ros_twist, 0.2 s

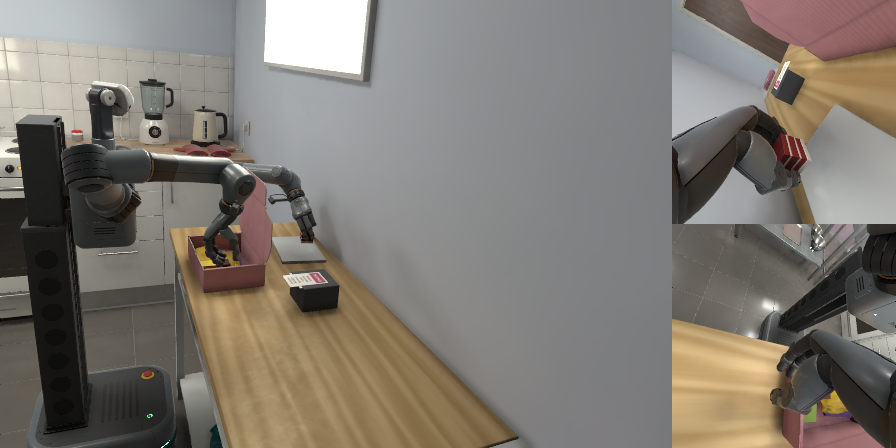R 359 -378 945, 37 -7 -93, -83 43 -36, 26, tips 17 25 123, 25 68 124, 6 68 124, -15 69 121. L 696 -82 885, 36 -26 -89, 20 96 -20, 39, tips 17 -17 124, 26 -73 124, 6 -73 124, -13 -41 62. Base. Camera 138 -1598 1478, 38 87 -32, 92 -37 9

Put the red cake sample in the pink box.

right_twist: {linear: {x: 0.000, y: 0.000, z: 0.000}, angular: {x: 0.00, y: 0.00, z: 0.00}}
right_gripper: {position: 0.026}
right_thumb: {thumb_x: 0.000, thumb_y: 0.000, thumb_z: 0.000}
right_index: {index_x: 0.000, index_y: 0.000, index_z: 0.000}
right_middle: {middle_x: 0.000, middle_y: 0.000, middle_z: 0.000}
right_ring: {ring_x: 0.000, ring_y: 0.000, ring_z: 0.000}
left_twist: {linear: {x: -0.038, y: 0.138, z: 0.086}, angular: {x: 0.02, y: 0.12, z: 0.09}}
left_gripper: {position: 0.024}
left_thumb: {thumb_x: 0.000, thumb_y: 0.000, thumb_z: 0.000}
left_index: {index_x: 0.000, index_y: 0.005, index_z: 0.001}
left_middle: {middle_x: 0.000, middle_y: 0.009, middle_z: -0.002}
left_ring: {ring_x: -0.001, ring_y: 0.000, ring_z: -0.005}
cmd_vel: {linear: {x: 0.000, y: 0.000}, angular: {z: 0.00}}
